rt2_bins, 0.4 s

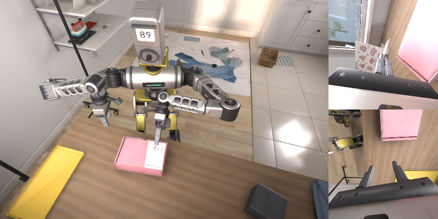R 302 -219 195, 8 0 -100, 100 0 8, 50. L 427 15 184, 91 -19 -37, -36 7 -93, 0. Base. Camera 803 41 850, -65 1 -76, 2 100 0

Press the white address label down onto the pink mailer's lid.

0 133 130 125 133 128 126 142 100 79 108 126 124 130 254 128 128 128
